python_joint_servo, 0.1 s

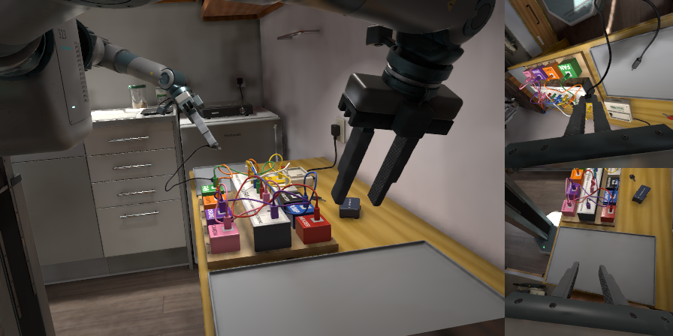R joints 101 62 -108 91 121 -81 -66, 561 -373 211, -18 39 -90, 98 4 -18, 46. L joints 71 97 -95 137 -92 31 24, 411 341 160, 40 -54 -74, 25 84 -48, 14. Torso joints 705. Base. Camera 334 -862 400, 16 95 -26, 98 -18 -6
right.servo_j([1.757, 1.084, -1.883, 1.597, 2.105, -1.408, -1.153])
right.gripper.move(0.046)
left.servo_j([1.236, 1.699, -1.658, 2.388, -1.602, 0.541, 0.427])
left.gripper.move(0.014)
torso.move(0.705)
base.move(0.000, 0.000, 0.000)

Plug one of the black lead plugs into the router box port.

right.servo_j([1.758, 1.086, -1.883, 1.598, 2.105, -1.408, -1.152])
left.servo_j([1.270, 1.520, -1.592, 2.370, -1.653, 0.653, 0.938])
left.gripper.move(0.000)
